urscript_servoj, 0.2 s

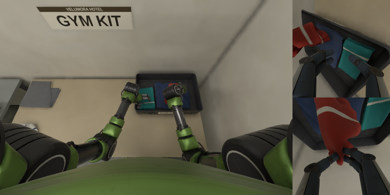R joints -14 -6 108 -48 -80 -62, 547 -208 261, 61 0 -79, 0 100 0, 5, tips 0 -13 143, 12 10 144, -12 8 146. L joints -20 4 87 -2 -92 -55, 486 4 164, 16 -60 -79, -20 76 -62, 36, tips 0 27 146, 12 -26 146, -12 -26 147. Torso joints 844. Base. Head 0 64. Camera 96 0 1028, 44 0 -90, 0 -100 0
servoj([-0.2496, -0.1102, 1.8799, -0.8453, -1.4013, -1.0858]) # right
rq_move(245) # right
set_thumb([0.000, -0.013, 0.143]) # right
set_index([0.012, 0.010, 0.144]) # right
set_middle([-0.012, 0.008, 0.146]) # right
servoj([-0.3443, 0.0690, 1.5232, -0.0284, -1.6090, -0.9668]) # left
rq_move(181) # left
set_thumb([0.000, 0.027, 0.146]) # left
set_index([0.012, -0.026, 0.146]) # left
set_middle([-0.012, -0.026, 0.147]) # left
set_torso([0.844])
set_base([0.000, 0.000, 0.0000])
set_head([-0.0013, 1.1165])

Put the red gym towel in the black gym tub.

rq_move(255) # right
set_thumb([0.000, 0.012, 0.128]) # right
set_index([0.012, -0.008, 0.135]) # right
set_middle([-0.012, -0.016, 0.133]) # right
servoj([-0.3447, 0.0679, 1.5246, -0.0285, -1.6092, -0.9665]) # left
rq_move(182) # left
set_thumb([0.000, 0.027, 0.145]) # left
set_middle([-0.012, -0.026, 0.146]) # left
